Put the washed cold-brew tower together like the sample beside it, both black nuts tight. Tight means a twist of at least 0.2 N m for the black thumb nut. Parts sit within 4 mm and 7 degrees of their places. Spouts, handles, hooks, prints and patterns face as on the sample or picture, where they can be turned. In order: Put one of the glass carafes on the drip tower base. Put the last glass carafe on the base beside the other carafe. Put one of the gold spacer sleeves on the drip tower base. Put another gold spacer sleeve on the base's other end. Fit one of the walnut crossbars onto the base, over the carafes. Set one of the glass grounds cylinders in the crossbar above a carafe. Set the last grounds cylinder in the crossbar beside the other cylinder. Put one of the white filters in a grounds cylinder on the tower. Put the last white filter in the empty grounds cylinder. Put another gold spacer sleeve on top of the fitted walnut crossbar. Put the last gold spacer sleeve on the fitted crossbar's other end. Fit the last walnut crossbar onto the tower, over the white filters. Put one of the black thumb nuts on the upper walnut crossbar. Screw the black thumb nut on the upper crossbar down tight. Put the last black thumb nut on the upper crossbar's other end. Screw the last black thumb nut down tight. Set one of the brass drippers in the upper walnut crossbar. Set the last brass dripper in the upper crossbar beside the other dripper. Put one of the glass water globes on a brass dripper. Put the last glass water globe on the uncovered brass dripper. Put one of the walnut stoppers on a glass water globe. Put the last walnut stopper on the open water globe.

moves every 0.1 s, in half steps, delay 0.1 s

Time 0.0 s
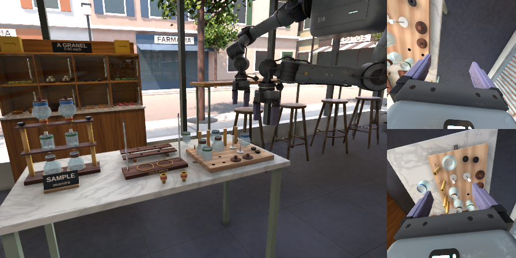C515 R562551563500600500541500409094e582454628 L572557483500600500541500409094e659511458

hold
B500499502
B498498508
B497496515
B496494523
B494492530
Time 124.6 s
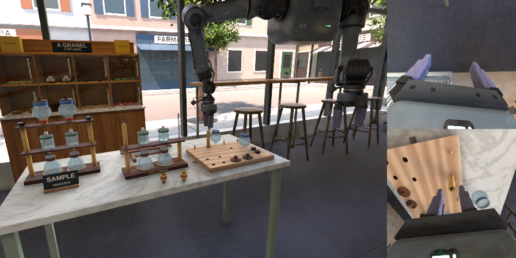C515 R518581561500600500457500590036e499445529 L649560466500600500598500521094e691513546

hold
hold
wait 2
R500522500
R500544500
R502548499
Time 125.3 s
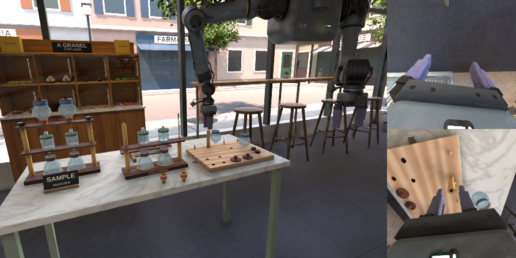C515 R518586561500600500457500590036e500449530 L649560466500600500598500521094e691514546

R500540500500500500472
R498524501
R500508500
hold
hold
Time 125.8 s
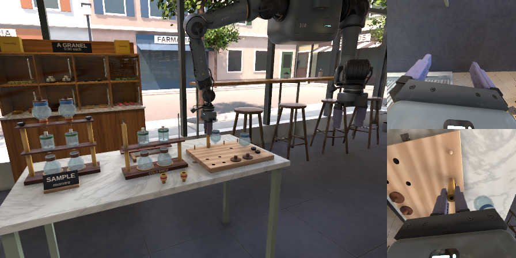C515 R518591561500600500457500590019e501454532 L649560466500600500598500521094e691513546

R500500500
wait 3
R500478500
R498454499
R481440493
R467434487
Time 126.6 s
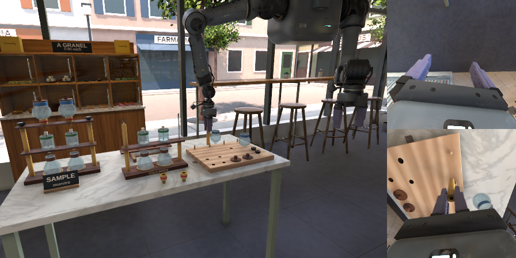C515 R516583561500600500457500590018e499446529 L649560466500600500598500521094e691514546

R449428478
R435426472
R428424470
R428424470
R431422465
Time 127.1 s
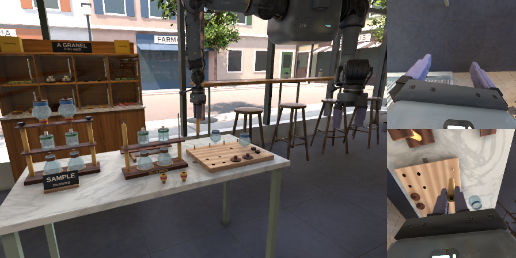C515 R499563554500600500457500590018e500425521 L649560466500600500598500521094e691514546

R435422459e518422478
R442422453e522420483
R446420447e526424482
R455420441e531426478
R467422433e537430476
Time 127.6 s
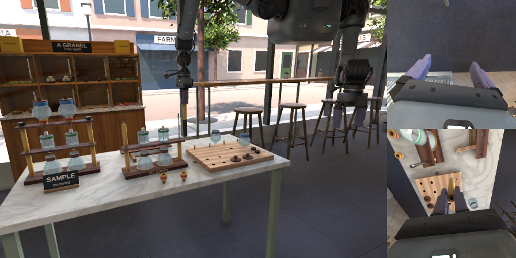C515 R483540540500600500457500590018e507403515 L649560466500600500598500521094e691513546

R480428427
R491434423
R498454434
R503480449
R506510471
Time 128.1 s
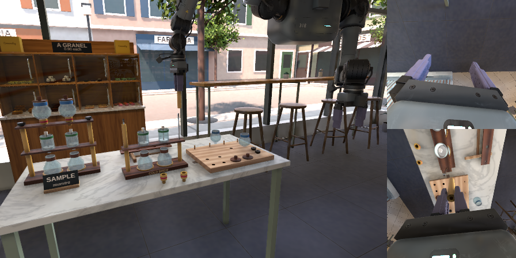C515 R481526522500600500457500590018e516389510 L649560466500600500598500521094e691514546

R502526487
R501522496
hold
hold
hold
hold
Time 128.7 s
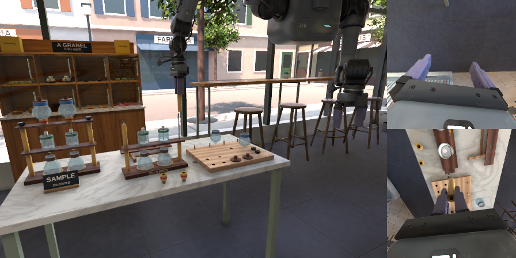C515 R481530520500600500457500590018e514392510 L649560466500600500598500521094e691514546

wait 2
R496500493
R491502486
R491504486
R495504491
R496502495
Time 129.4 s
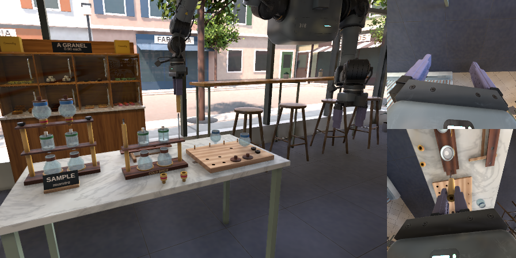C515 R480531517500600500457500590018e514393510 L649560466500600500598500521094e691514546

R497504497
R499510498
R500516500
R500518500
R500518500
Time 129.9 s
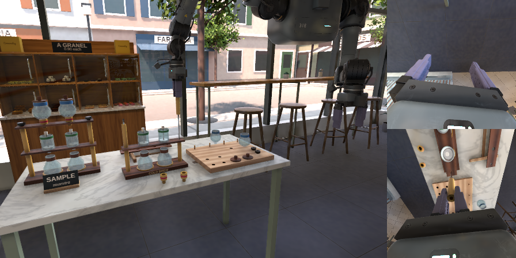C515 R479534517500600500457500590018e512395510 L649560466500600500598500521094e691514546

R500516500
R500516500
hold
R500502500
hold
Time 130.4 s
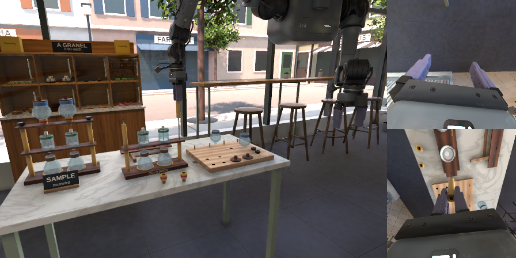C515 R479537517500600500457500590018e511398511 L649560466500600500598500521094e691514546

hold
R500524500
R500552500
R501572502
R500580500
R500580500
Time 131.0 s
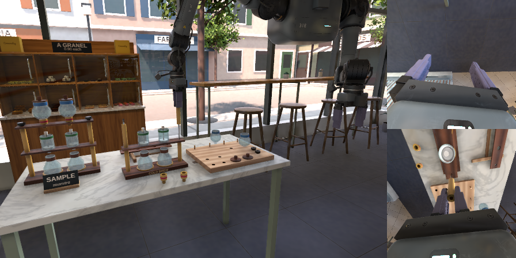C515 R479549517500600500457500590018e505410513 L649560466500600500598500521094e691514546

R500572500
R500552500
R500530500
R500514500
hold
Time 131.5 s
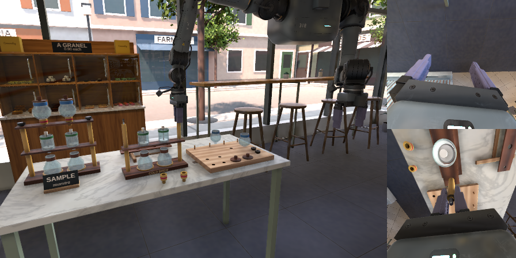C515 R479564517500600500457500590018e502422517 L649560466500600500598500521094e691514546

hold
R500500500500500500514
hold
hold
hold
hold
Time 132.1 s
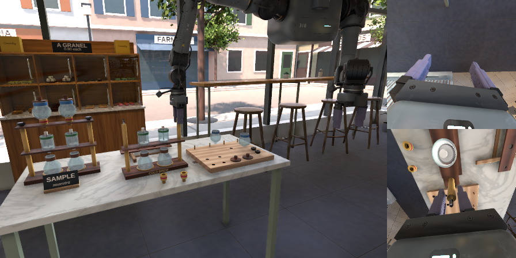C515 R479564517500600500457500590032e502422517 L649560466500600500598500521094e691514546

hold
R500474500
R500448500500500500537
R495436497
R489438499498500501500
R461456503497500503500
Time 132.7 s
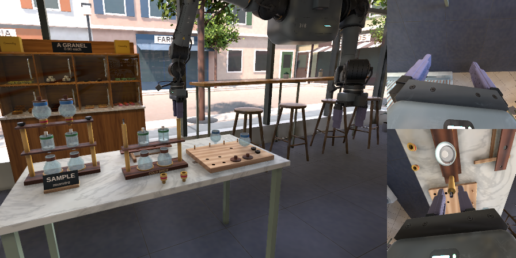C515 R479555517500600500457500590032e504413514 L649560466500600500598500521094e691514546

R432478510498500507500
R413488522497500509500
R404490536495502510500
R405490552493502512500
R413490564493502512500
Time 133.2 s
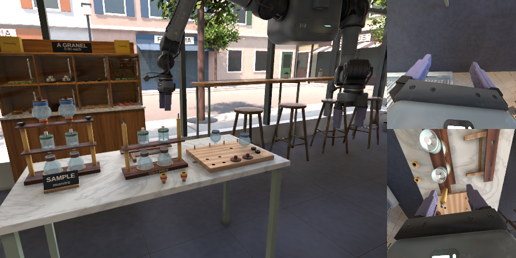C515 R458548523492600496458500591069e503414517 L649560466500600500598500521094e691514546

R423490576493500512500
R433488581493500512500
R441488587495502512500
R446490592495502512500
R451498594495502512500
